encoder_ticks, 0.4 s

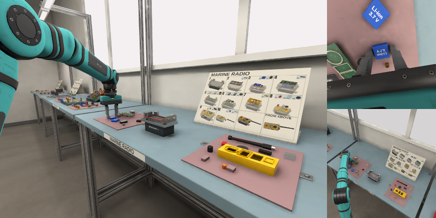R joints -47 21 82 0 77 -40, 605 592 16, 0 0 -100, -100 5 0, 39. Camera 277 -254 216, 64 75 -18, 76 -65 -1
1509,2288,2982,2049,2919,1596,39

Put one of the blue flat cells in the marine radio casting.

1508,2288,2980,2049,2922,1596,19
